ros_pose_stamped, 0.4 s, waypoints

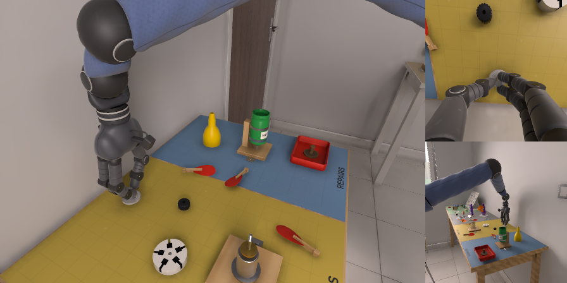R 888 90 39, 1 0 -100, 3 100 0, 2, tips 0 -13 177, 15 12 178, -15 12 179. Base. Camera 535 401 436, 34 -77 -54, -91 -41 1
pose: {position: {x: 0.8878, y: 0.0901, z: 0.0394}, orientation: {x: 0.015, y: 1.000, z: -0.001, w: 0.004}}
gripper: {position: 0.0024}
thumb: {thumb_x: 0.0000, thumb_y: -0.0128, thumb_z: 0.1769}
index: {index_x: 0.0152, index_y: 0.0120, index_z: 0.1782}
middle: {middle_x: -0.0152, middle_y: 0.0123, middle_z: 0.1787}
base: {forward: 0.0000, left: 0.0000, turn_left: 0.000}

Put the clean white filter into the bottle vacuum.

pose: {position: {x: 0.8876, y: 0.0900, z: 0.0435}, orientation: {x: 0.015, y: 1.000, z: -0.001, w: 0.004}}
gripper: {position: 0.0000}
thumb: {thumb_x: 0.0000, thumb_y: -0.0106, thumb_z: 0.1759}
index: {index_x: 0.0152, index_y: 0.0106, index_z: 0.1773}
middle: {middle_x: -0.0152, middle_y: 0.0098, middle_z: 0.1776}
